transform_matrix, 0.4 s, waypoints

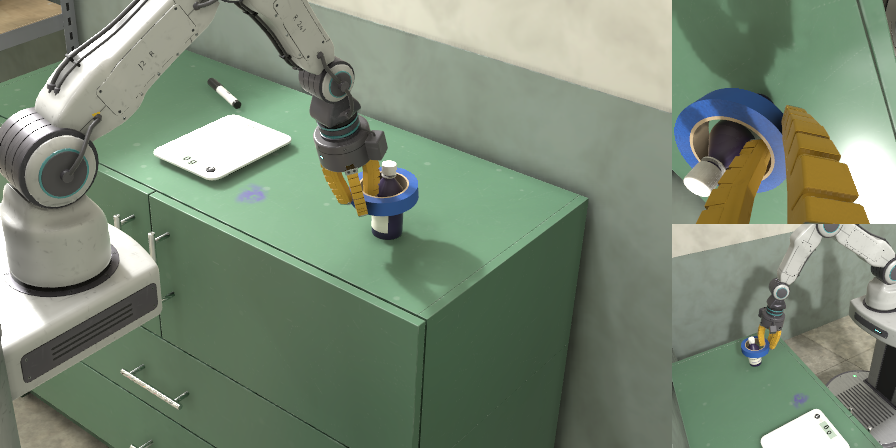R 556 -111 82, 27 -6 -96, -94 21 -27, 24. Camera -658 -1091 985, 65 55 -52, 65 -76 0
matrix: -0.217 -0.939 0.266 0.556 -0.976 0.208 -0.060 -0.111 0.001 -0.273 -0.962 0.082; gripper: 0.024

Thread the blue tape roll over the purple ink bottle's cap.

matrix: -0.207 -0.942 0.264 0.556 -0.978 0.200 -0.053 -0.110 -0.003 -0.269 -0.963 0.033; gripper: 0.014
